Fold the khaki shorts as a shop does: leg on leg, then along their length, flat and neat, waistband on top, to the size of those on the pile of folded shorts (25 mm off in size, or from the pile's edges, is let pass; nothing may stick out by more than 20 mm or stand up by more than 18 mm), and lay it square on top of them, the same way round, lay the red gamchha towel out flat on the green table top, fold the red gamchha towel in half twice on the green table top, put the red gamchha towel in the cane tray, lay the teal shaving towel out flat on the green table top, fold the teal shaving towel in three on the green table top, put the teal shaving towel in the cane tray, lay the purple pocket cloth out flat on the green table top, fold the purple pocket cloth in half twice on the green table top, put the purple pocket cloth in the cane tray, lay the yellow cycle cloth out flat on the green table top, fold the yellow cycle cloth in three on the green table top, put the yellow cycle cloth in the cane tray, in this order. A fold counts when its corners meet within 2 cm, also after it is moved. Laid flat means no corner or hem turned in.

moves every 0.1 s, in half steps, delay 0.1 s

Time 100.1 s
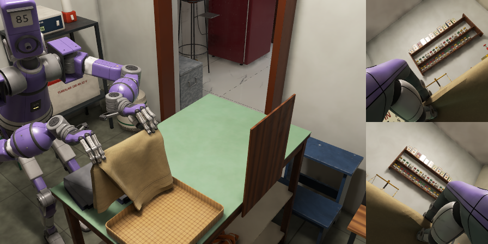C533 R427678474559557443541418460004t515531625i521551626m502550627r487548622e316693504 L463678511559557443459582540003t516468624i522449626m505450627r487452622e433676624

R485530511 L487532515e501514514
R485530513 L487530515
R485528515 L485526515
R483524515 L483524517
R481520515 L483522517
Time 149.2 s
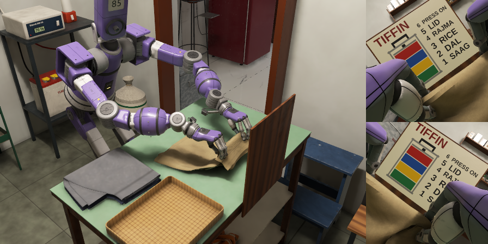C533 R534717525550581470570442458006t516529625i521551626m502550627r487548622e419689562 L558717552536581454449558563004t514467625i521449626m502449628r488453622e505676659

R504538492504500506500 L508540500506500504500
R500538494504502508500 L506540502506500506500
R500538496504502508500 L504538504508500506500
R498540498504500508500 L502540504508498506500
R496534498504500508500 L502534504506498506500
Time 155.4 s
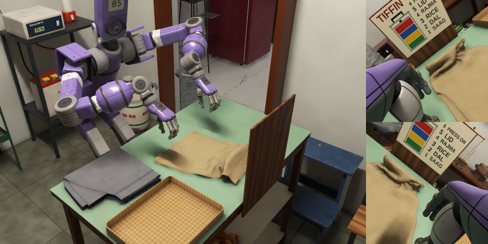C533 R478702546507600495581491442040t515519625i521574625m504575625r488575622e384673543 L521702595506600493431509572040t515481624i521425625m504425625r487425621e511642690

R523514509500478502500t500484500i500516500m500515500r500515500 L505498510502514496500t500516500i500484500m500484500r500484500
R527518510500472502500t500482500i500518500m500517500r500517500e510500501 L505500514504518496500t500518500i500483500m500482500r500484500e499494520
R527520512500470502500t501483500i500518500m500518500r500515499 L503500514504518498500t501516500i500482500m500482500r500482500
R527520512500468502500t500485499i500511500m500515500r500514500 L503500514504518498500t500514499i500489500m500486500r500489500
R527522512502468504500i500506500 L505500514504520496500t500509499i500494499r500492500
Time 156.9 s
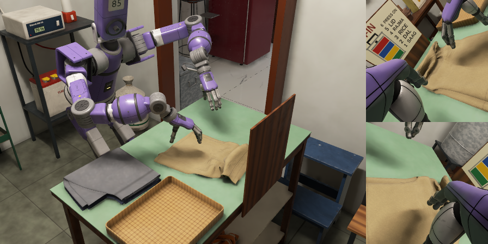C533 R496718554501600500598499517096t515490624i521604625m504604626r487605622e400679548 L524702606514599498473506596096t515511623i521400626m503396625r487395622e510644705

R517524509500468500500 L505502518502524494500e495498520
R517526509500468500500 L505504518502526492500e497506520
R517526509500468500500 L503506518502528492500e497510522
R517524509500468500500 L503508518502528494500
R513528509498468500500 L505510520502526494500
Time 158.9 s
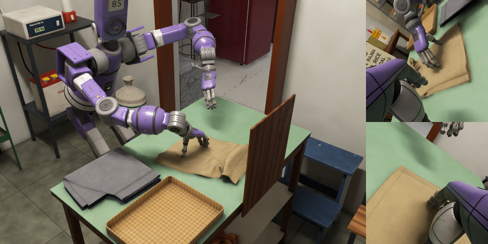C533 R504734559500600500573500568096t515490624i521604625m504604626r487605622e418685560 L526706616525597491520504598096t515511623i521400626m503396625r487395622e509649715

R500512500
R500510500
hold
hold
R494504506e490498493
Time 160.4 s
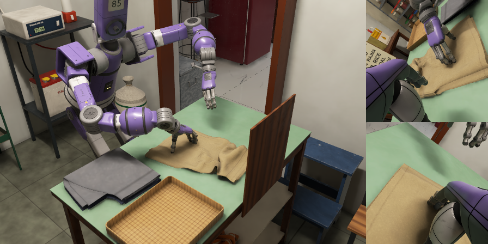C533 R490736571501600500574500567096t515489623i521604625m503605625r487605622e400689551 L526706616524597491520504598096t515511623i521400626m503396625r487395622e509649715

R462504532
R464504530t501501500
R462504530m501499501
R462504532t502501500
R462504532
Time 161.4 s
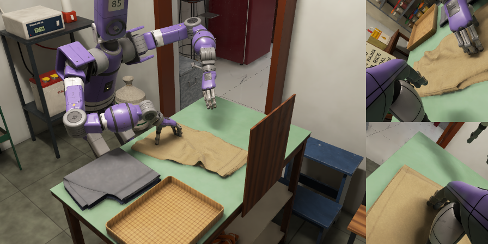C533 R472736586501600499576500565096t516490623i521601625m504604625r487605622e384691547 L526706616524597491520504598096t515511623i521400626m503396625r487395622e509649715

R462504532i500495501e476496495
R462504530500500502500t501503501i500495501e478498497
R462506532i500497500
R462506530
R462506532500500502500i501499500m501500500
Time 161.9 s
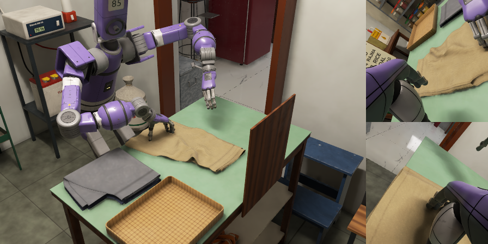C533 R464736594501600500576499565093t516492624i520597626m504604625r487605622e378690546 L526706616524597491520504598096t515511623i521400626m503396625r487395622e509649715

R462504532
R462504532i501498501
R469504524i501497501
R477506517500502502500
R485506511t500501500m500501500
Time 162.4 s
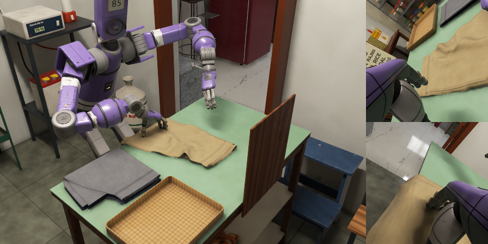C533 R456736601501600500576499565093t516492624i521597627m504604625r487605622e374691546 L526706616524597491520504598096t515511623i521400626m503396625r487395622e509649715

R492504506
hold
Rt501501500
hold
hold
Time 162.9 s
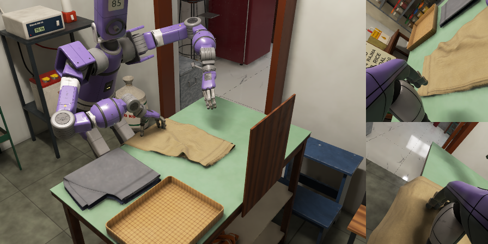C533 R455736602501600500577499564093t515493624i521597627m504604625r487605622e374691546 L526706616525597491520504598096t515511623i521400626m503396625r487395622e509649715

hold
R498500500t500509502i500497500m500496500r500496500 L502504492500498502500t500493501i500500499m501504500r500504500
R498496500t500514501i500493499m500490500r500490500 L503510484502496504500t500487501i500505499m501510500r500510500
R498490500500498502500t500514501i500492499m500488500r500488500 L504514472502494506500t500486501i500507499m500512500r500512500
R500484500t500510500i500493499m500488500r500488500 L504518466502492506500t500489500m500512500r500511500
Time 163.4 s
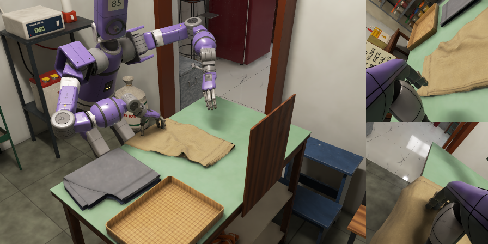C533 R454735602501600500577500564078t515502625i521592626m504598625r487598622e374691546 L527707613523597493518503598083t515502625i521405627m504402625r487402622e510649711

R502480500t500510500i500491500m500488500r500488500 L504520464502490506500t500490500i500507499m500512500r500512500
R502480500t500511500i500489500m500488500r500488500 L506520464502490506500t500489500i500511500m500512500r500512500
R504482500t500510500i500489500m500488500r500488500 L506518464500490508500t500489500i500512500m500512500r500512500
R504484500t500509500i500489500m500488500r500488500 L504518464500490508500t500490500i500512500m500512500r500512500
R504484502t500508500i500494500m500488500r500488500 L504516466500490508500t500491500i500512500m500512500r500512500
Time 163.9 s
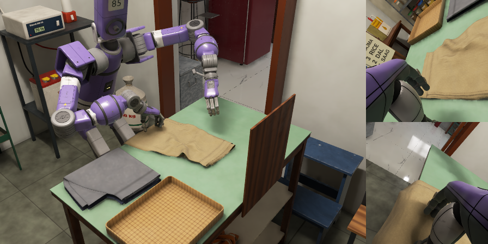C533 R455731602500600500576500565046t515517625i521577626m504579625r487580622e375689546 L528712604517598496510502600051t515485625i521419625m504421625r487420622e512649700

R504486502t500503500i500494500m500495500r500495500 L504516466502492508500t500492500i500507500m500505500r500505500e503500456
R506490500t500504500m500496500r500496500 L506514470502492506500t500497500i500505500m500504500r500504500e502498460
R508490500t501511497i500491498m500497499 L506516470502490506500t500497500i500503500
R508492500t500502500i501499500m500498500 L504514472500490506500t500495498i500505499m500504499
R508494500 L502512472500492506500t500498500i500502500m500501500
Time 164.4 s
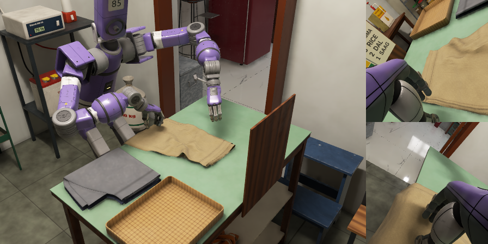C533 R456728602500600500576500565025t516528624i521566625m504569625r487570622e378688545 L529716596511599499501500600033t515477625i521430625m504430625r487429622e513650690

R512498501500502500500 L502510474500494506500
R518500501500504500500i500501500 L504510474500494504500
R526500502500504500500t500499500e524496501 L504510474500496502500
R534500502500504500500 L504510472500496502500
R540498504 L504508472498496502500
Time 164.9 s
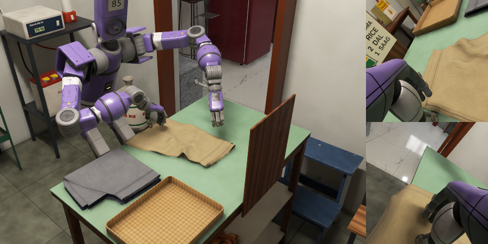C533 R461727602500600500578500563030t515524625i521569625m504570625r487570622e383688546 L529719589507600500496500600030t515476625i521431625m504431625r487430622e512652682

R546498505500504500500 L504506472498494502500
R550498505 L504506474500494502500
R552500505500504500500 L502506474500496502500
R552500505 L503506476500496502500
R552500505500504498500 L503506478498496502500
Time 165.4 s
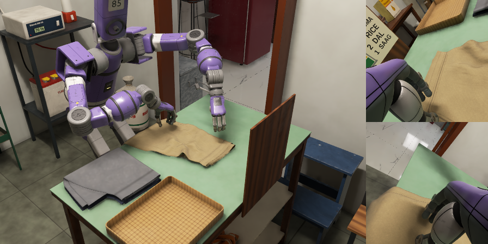C533 R474727603499600500580500560030t515524625i521569625m504570625r487570622e395689549 L530721582504600500492500600030t515476625i521431625m504431625r487430622e511655675

R550498505 L505506480498496502500
R548498505500504500500 L505508480500496504500
R546498503 L503510482500496504500
R540500504500504500500 L501510486500496502500e495500482
R530500504500504498500 L501510490498494502500
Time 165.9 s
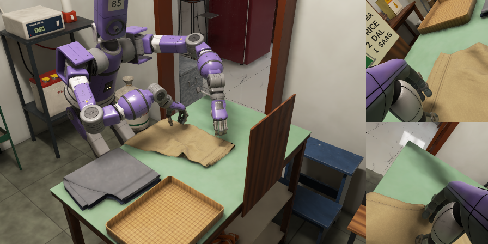C533 R486727604499600500581500558030t515524625i521569625m504570625r487570622e405689553 L531723577501600500488500599030t515476625i521431625m504431625r487430622e510657670

R522500503 L502512492
R514502501500502498500 L502516496500496502500
R508506500500502500500 L502520496
R502518500500502500500 L500528498
R500528500 L500534500
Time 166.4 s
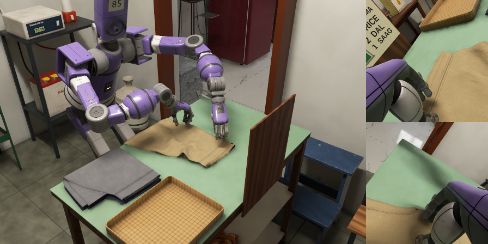C533 R491727604500600500583500556030t515524625i521569625m504570625r487570622e407690554 L531727575500600500485500599030t515476625i521431625m504431625r487430622e510659668

R500530500 L500532500
R500524500 L500526500
R500514500 L500514500
hold
hold
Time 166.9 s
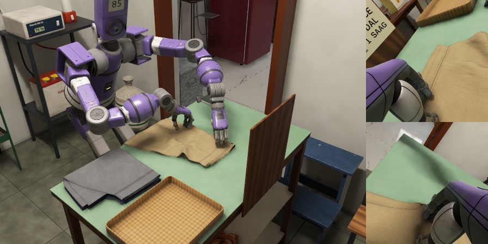C533 R491733605500600500583500556030t515524625i521569625m504570625r487570622e407692555 L531733575500600500485500599030t515476625i521431625m504431625r487430622e509662667

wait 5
R500504500 L502504502
R500508500 L502508502
R500512500 L500512500
R500514500 L498514498
R500512500 L500514500
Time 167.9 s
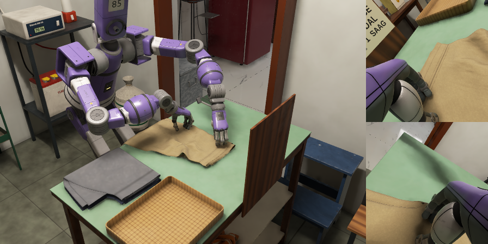C533 R491735605500600500583500556030t515524625i521569625m504570625r487570622e406693555 L531735575500600500485500599030t515476625i521431625m504431625r487430622e509664667

R500510500e500496500 L500510500
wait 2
Rt500501499i500501500 Lt500500499
Li500499500m500499500
hold
R506504498 L506504500
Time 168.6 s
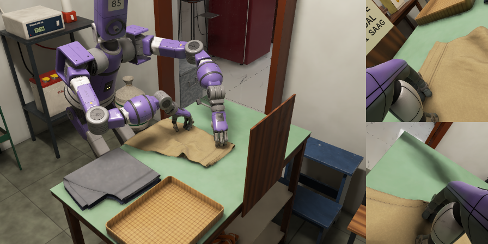C533 R491736605500600500583500556030t515524624i521569625m504569625r487570622e406693555 L531736575500600500485500599030t515476624i521431625m504431625r487430622e509664667

R514504497 L514504499
R524504495 L524504497
R530504494 L530504494
R534504492 L534504494
R534504492 L534506494t500499501i501499500m499498501
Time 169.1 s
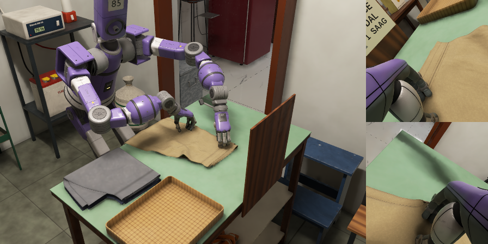C533 R495736604500600500583500556030t516524624i521569625m504569625r488570622e411692558 L536736574500600500485500599030t515476624i521431625m504431625r487430622e508668664

R528504494t499501500 L530506496
R520504495 L520504497
R512504497t499501501i499502501m499501500 L512504499i500499500r501501500
R506504498 L506506502
hold
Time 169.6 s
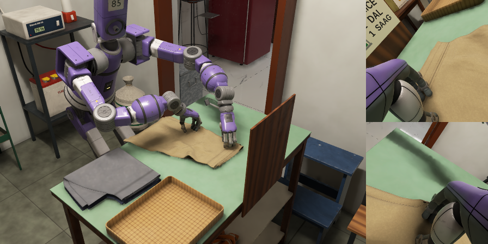C533 R500736603500600500583500556030t515524624i521569626m504569625r488570622e414692559 L541736573500600500485500599030t515475625i522431625m504431625r488430622e507670661

Rt499501500 Lm500499501
Ri500501500 Lt500501500r499500500
Rm501501501 Li499500501
B500501500
Ri501501500 Lt500501499 B501503500
B501504500
L504506502 B502505500
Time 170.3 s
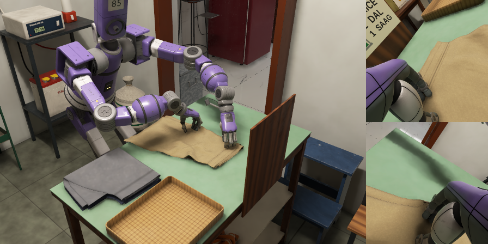C533 R501736603500600500583500556030t515524625i521569626m504569626r488570622e414692560 L542736574500600499485501599030t515476624i521431626m504430626r487430622e508670662

Ri500501500 Lt499501500m500499500 B502505500
Rt499501499 Li500500499r500499499 B503507500
B503508500
Rm500501500 B504509500
Ri500501500 B504509500
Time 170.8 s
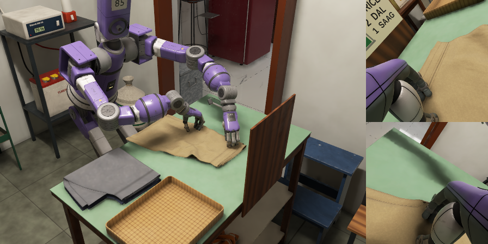C533 R505736605500600500583500556030t514524624i521569625m504569625r488570622e418692562 L545736575500600499485501599031t515476624i521431625m504430625r487430621e511670663

Rt500501500 Lt500497500i500502500m500501500r500505501 B504509500
Lt501492499i500504500m500502500r500506501 B504509500
Rm499501500 Lt501489498i500507499m500504499 B504510500
Rt501502500 Lr500504500 B505510500
Lt500497500i500503500r500503500 B505511500
